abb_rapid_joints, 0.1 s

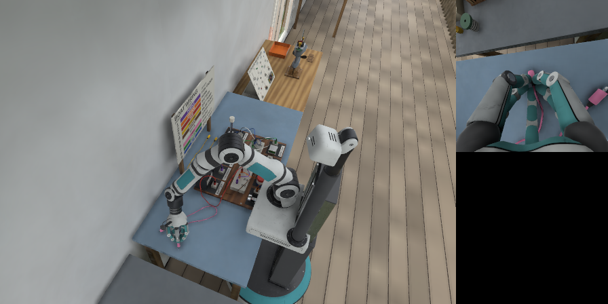R joints -24 41 105 47 47 48, 470 327 838, -26 47 -85, 41 -74 -53, 13, tips 0 -15 146, 14 -4 147, 8 12 146, -9 12 146, -14 -5 146. Torso joints 663. Base. Camera 70 810 2196, 21 -62 -76, -93 -37 4
MoveAbsJ [-23.7,41.4,105.4,46.6,47.0,48.0], vmax, fine, tool0;
g_MoveTo 13.2;
Set_thumb [0.0,-14.7,146.4];
Set_index [13.8,-4.4,146.7];
Set_middle [8.4,11.6,146.2];
Set_ring [-8.7,11.9,146.4];
Set_little [-13.5,-4.8,146.4];
Set_torso [663.5];
Set_base [0.0,0.0,0.0];

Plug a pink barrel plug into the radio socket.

MoveAbsJ [-21.3,43.6,104.6,52.0,51.1,42.0], vmax, fine, tool0;
g_MoveTo 8.5;
Set_thumb [0.0,-12.2,145.4];
Set_index [9.7,-3.4,145.2];
Set_middle [6.4,8.6,144.8];
Set_ring [-6.7,8.9,144.9];
Set_little [-10.0,-3.2,144.9];
Set_base [-0.1,0.1,0.0];
